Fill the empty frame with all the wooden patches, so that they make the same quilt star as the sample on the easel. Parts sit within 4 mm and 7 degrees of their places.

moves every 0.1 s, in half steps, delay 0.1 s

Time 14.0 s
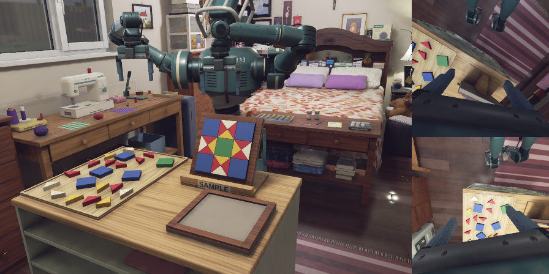C518 R429543564500600501599500484110e401499632 L510553532500600500599500484110e584509543

hold
R500494500 L500494500
R500482500e500482500 L500482500e500482500
R500464500e500464500 L500464500e500464500
R500450500e500452500 L500452500e500452500
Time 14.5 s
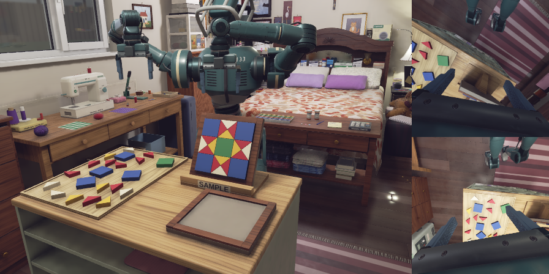C518 R429540564500600501599500484110e401498632 L510550532500600500599500484110e584508543

R500446500e502450500 L500446500e500452502
R500450500e502454500 L500450500e500454502
R500456500e500458500 L500456500e500458500
R500460500e500458500 L500460500e500458500
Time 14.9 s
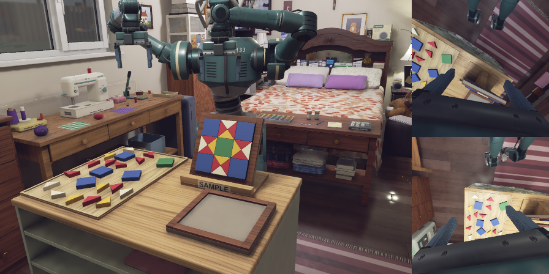C518 R429529564500600501599500484110e402488632 L510540532500600500599500484110e584498543

R500468500e498460500 L500466500e500460498
R500482500e496474499 L500482500e502474498
hold
hold
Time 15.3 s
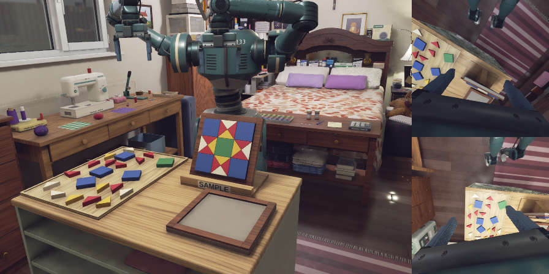C518 R429524564500600501599500484110e401480632 L510534532500600500599500484110e584490543

R500500500
hold
hold
B500500497
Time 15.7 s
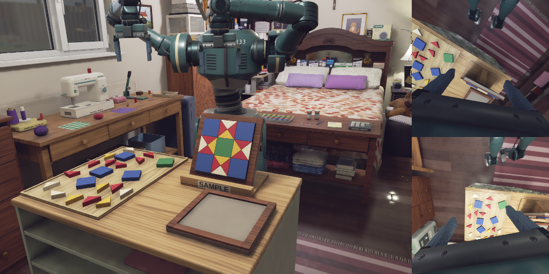C518 R429524564500600501599500484110e401481632 L510534532500600500599500484110e584490543

B501500492
B502500485
B504500477
B505500469
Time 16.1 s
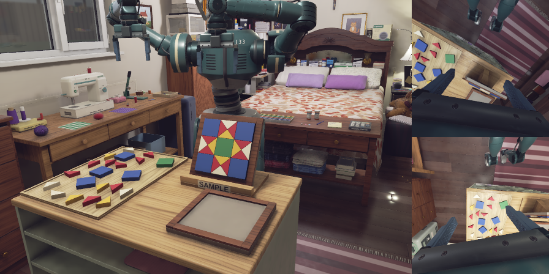C518 R427524566500600501598500482110e401480634 L507534532500600500598500481110e582490541

B505500462
B506499456
B507499451
B508499445
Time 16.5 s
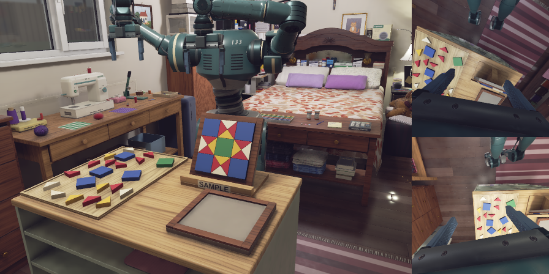C518 R420524574500600501596500472110e401480645 L497534532500600500596500471110e571490534

B508500439
B509500433
B510499429
B511499424
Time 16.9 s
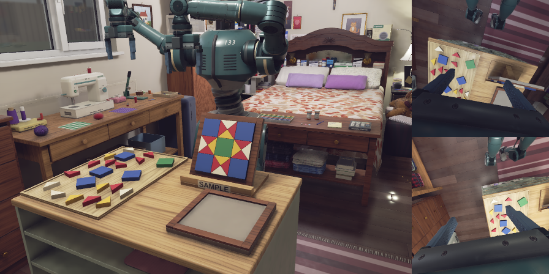C518 R409524592500600501589500454110e404481663 L476534536500600500588500453110e552490524

B511499421
B511499418
B512499416
B512499414
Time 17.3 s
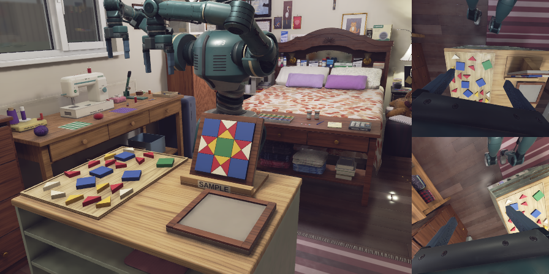C518 R401524615500600500576500435110e412481685 L453534545500600500575500434110e525490516

B513499412
B513498412
B513498411
B512499412
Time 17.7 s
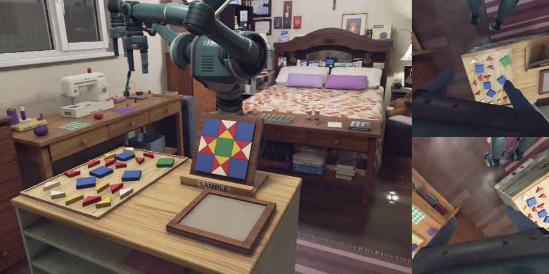C518 R398524639500600500559500419110e426481707 L434534559500600500559500419110e494490515

B511499414
B511499415
B512499417
B512499421
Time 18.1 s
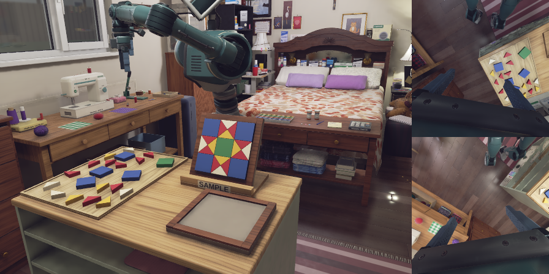C518 R403524669500600500534500406110e446481724 L414534582500600500534500406110e463490522

B511499425
B510499429
B509499433
B508499438
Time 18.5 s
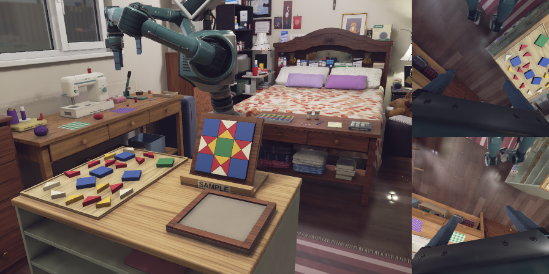C518 R412524690501600500513500401110e466481735 L404534603500600500513500401110e439490534

B508499444
B507500450
B506500456
B505500462
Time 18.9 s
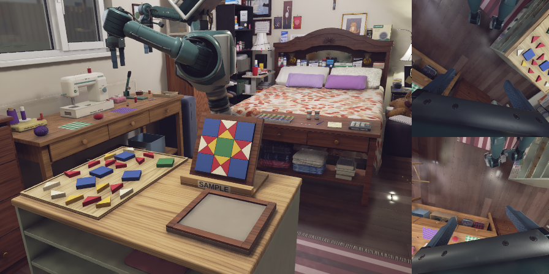C518 R421524704501600500497500400110e483481740 L400534620500600500497500400110e422490546

B505500469
B504500476
B502500483
B501500491
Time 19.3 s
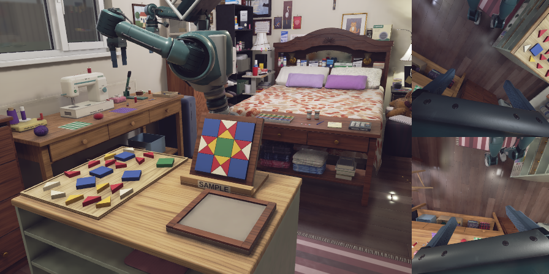C518 R426524710501600500490500401110e493481742 L399534628500600500489500401110e414490555

hold
hold
hold
hold
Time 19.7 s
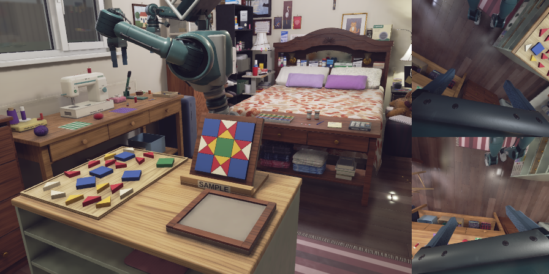C518 R428524712501600500488500401110e495480742 L399534629500600500487500401110e412490556

hold
L503512484500496500500
L507524469500492500460
L510538449500484500460
L514548438500476500460
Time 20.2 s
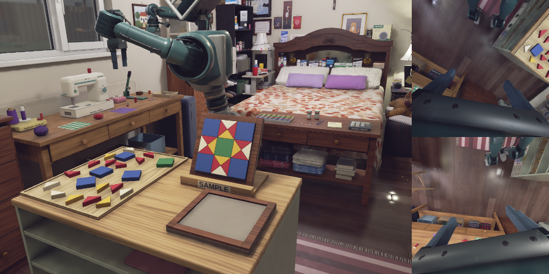C518 R428524712501600500488500401110e495480742 L399536627500600500489500401109e412491553

L516558426500472500466
L518564418500472500500
L518566414500472500500e522530416
L520566414500472498500e530526418
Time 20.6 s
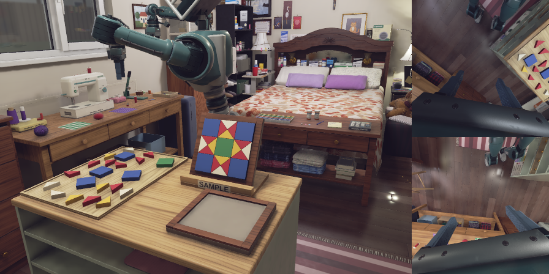C518 R428524712501600500488500401110e495480742 L402546614500600500506500400073e414496537

L520566414500472498500
L520566414500472500500
L518566414498472500500
L518566414498474500500
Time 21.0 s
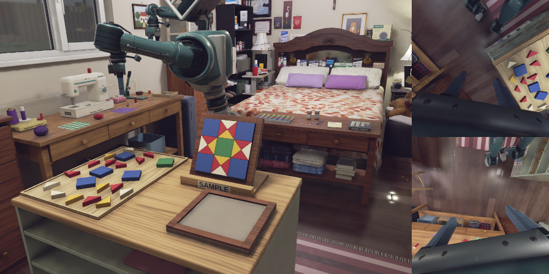C518 R428524712501600500488500401110e495481742 L406562594500600501529501404062e421503519

L518566414500472500500
L520568414500472500500
L520568414500472500500
L518566414498472500500
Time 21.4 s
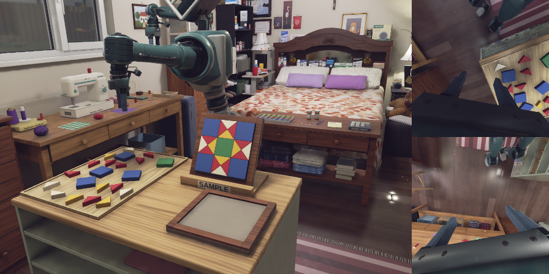C518 R428524712501600500488500401110e495480742 L410576576500600501547501412062e433512504

L518566414498472500500
L520566416500472500500
L520564418500472500500
L517562420500472500500
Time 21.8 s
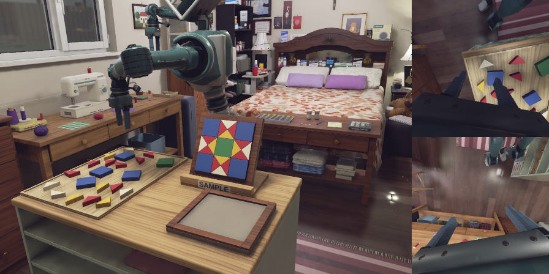C518 R428524712501600500488500401110e495480742 L414590558500600501564501423062e450520493

L515554434498472500500
L511546447498474500500
L508534465500478500500
L506524479500484500500
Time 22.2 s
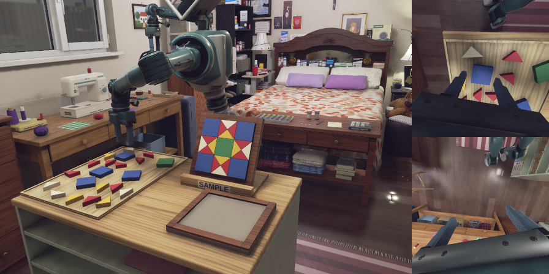C518 R428524712501600500488500401110e495480742 L417600545500600500576500436062e463524488

L502512490500492500500
L500504498
hold
hold
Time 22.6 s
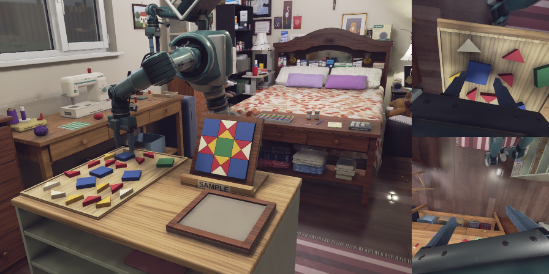C518 R428524712501600500488500401110e495480742 L418605541500600500582500443062e465524487

L494516501
L489530502500502500500
L491530503
L496520501
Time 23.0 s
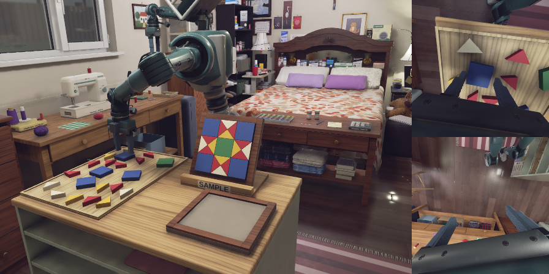C518 R428524712501600500488500401110e495480742 L417609541500600500582500443062e462525488

L500514500
L500512500500500500489
hold
L500504500
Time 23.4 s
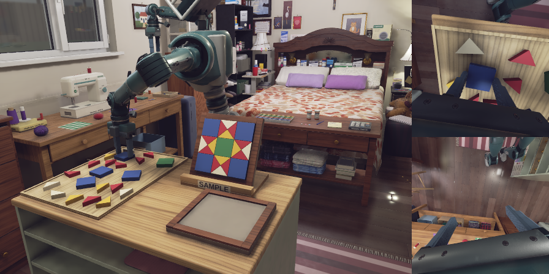C518 R428524712501600500488500401110e495480742 L417611541500600500582500442057e460525489

hold
L500504500500500500494
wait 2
L500486500
L503466496500498500500
L517450483500486500500
L534448465500472500500
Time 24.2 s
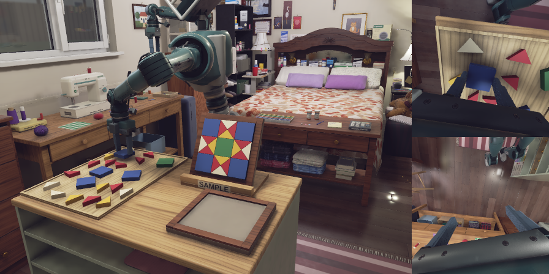C518 R428524712501600500488500401110e495480742 L417607541500600500583500444056e462525488

L552462446500464500500e609506488
L566480432500460500500e631512493
L573494425500462500500e639518507
L575498423498462498500e637512517
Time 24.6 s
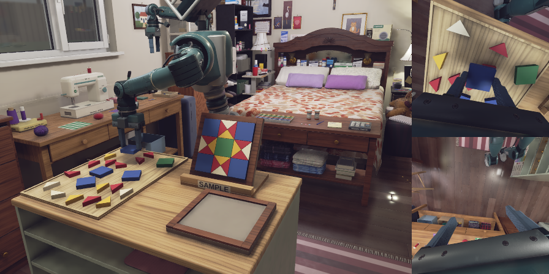C518 R428524712501600500488500401110e495481742 L428600529499600501594501467056e484526485

L575500423500462498500e631510530
L574500423500462500500
L574500421498462500500
L574500421498462498500e595496548
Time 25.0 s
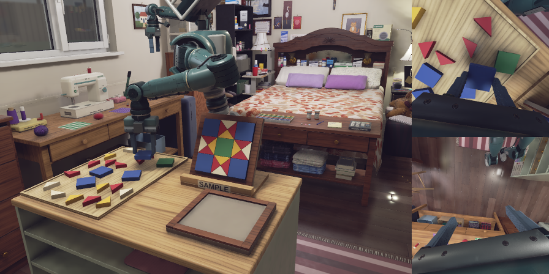C518 R428524712501600500488500401110e495480742 L444600513499600501600501494056e511528491

L574502423500464498500
L574502423500464500500e569474546
L575500423498462500500e552446539
L574498423498462500500e534426530
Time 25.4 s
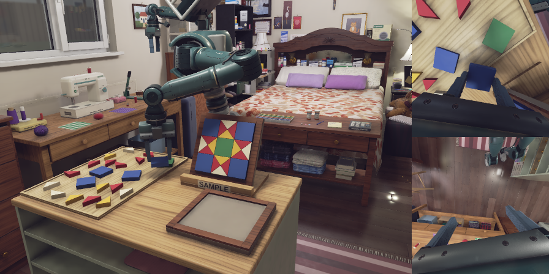C518 R428524712501600500488500401110e495480742 L457600498500600501599500517056e529525501

L572500423500462500500e515416521
L574500421500462500500e503418517
L574500423500462500500e492426511
L574500423498464500500e483436505
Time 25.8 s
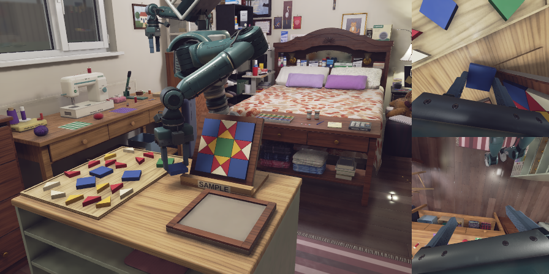C518 R428524712501600500488500401110e495480742 L474600480500600501588500547056e534509506

L574500423498464500500e478446500
L572500423500462500500e471458493
L571500425500462500500e468468487
L567502428500462500500e476488486
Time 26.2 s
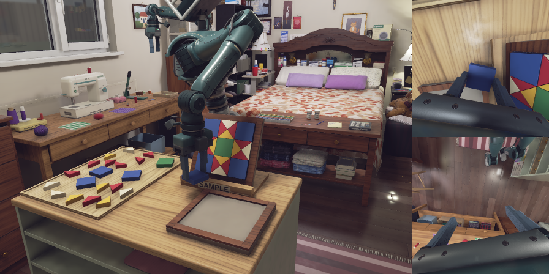C518 R428524712501600500488500401110e495481742 L488600466500600501575500566056e530498506

L559506439498464498500
L546510453498464500500
L532512469500470500500
L517512481500478500500
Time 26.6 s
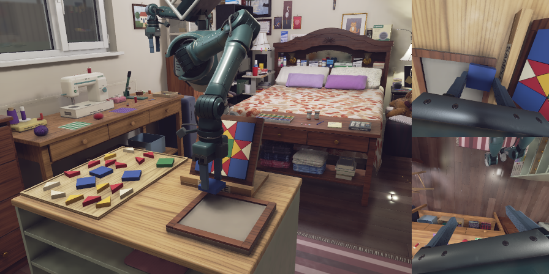C518 R428524712501600500488500401110e495480742 L501602452500600500552500585056e527498504

L508510491
hold
hold
hold
L494508497
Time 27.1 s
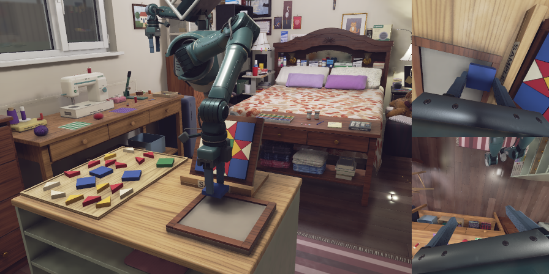C518 R428524712501600500488500401110e495480742 L502603450500600500546500589056e526500503

L489514494500498500500
L488514496
L496510497
L500516500
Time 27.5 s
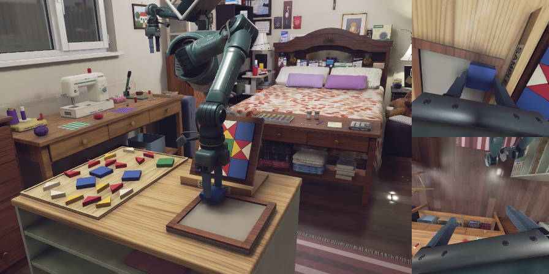C518 R428524711501600500488500401110e495480742 L501606450500600500546500589056e525501501

L500524500
L500520502
L499508504
hold
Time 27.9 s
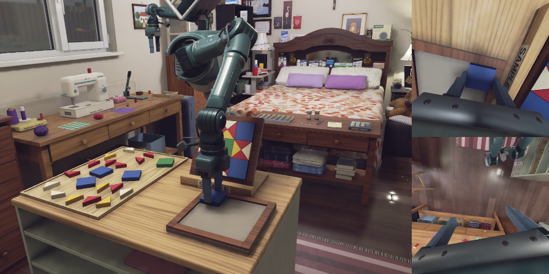C518 R428524711501600500488500401110e495480742 L501609450500600500546500589056e524504500

L499502504
L500502502
L500502502502500500510
L500502502502500500506
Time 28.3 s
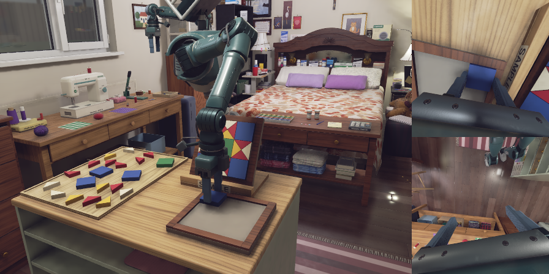C518 R428524712501600500488500401110e495480742 L501609450500600500546500589056e524503500

hold
hold
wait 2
L493482503
L484468510500500500504
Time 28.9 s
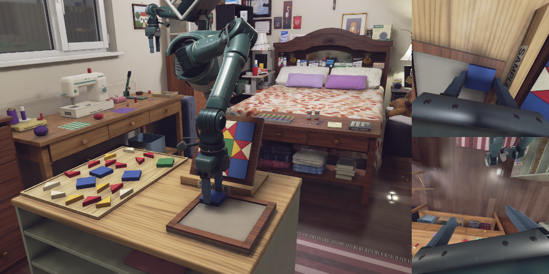C518 R428524712501600500488500401110e495480742 L500609450500600501546500589062e524504500

L464464522498502498500
L440474535
L418486545500504500500
L406494551
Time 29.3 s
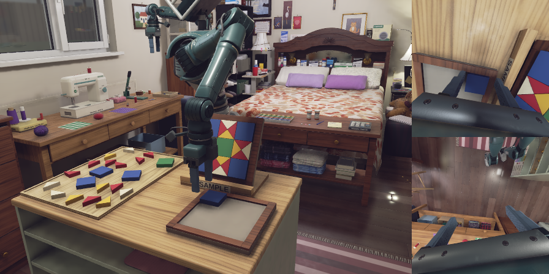C518 R428524712501600500488500401110e495480742 L491603456501600500547500588066e522496501

L404498553e458482485
L402500555500502500500
L402500555500504500500
L404500555
